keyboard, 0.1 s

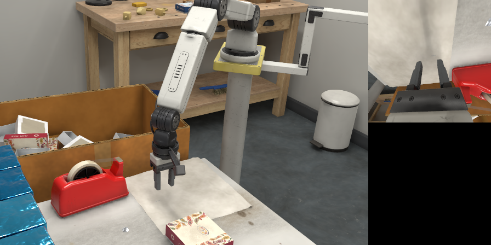R -20 679 1017, 1 100 0, -86 1 -51, 31. Camera 1497, 2 44 90, 100 -5 0

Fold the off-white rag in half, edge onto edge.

> a16 f6 s1
